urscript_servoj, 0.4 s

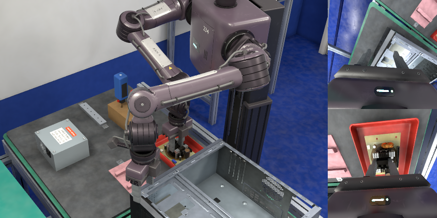R joints 90 -15 -114 98 -66 -3 95, 272 119 43, 0 0 -100, -96 -29 0, 33. L joints 132 50 -145 76 -77 29 59, 525 455 250, 0 0 -100, -74 -67 0, 66. Torso joints 751. Base. Camera 810 1258 1183, -31 -73 -61, -93 38 2
servoj([1.5753, -0.2588, -1.9891, 1.7057, -1.1500, -0.0554, 1.6611]) # right
rq_move(179) # right
servoj([2.3078, 0.8802, -2.5263, 1.3340, -1.3404, 0.5012, 1.0253]) # left
rq_move(102) # left
set_torso([0.751])
set_base([0.000, 0.000, 0.0000])

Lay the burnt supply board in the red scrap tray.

servoj([1.5651, -0.2501, -1.9991, 1.7033, -1.1362, -0.0626, 1.6491]) # right
rq_move(216) # right
servoj([2.3051, 0.8776, -2.5263, 1.3302, -1.3396, 0.5033, 1.0245]) # left
set_base([0.000, 0.000, 0.0002])
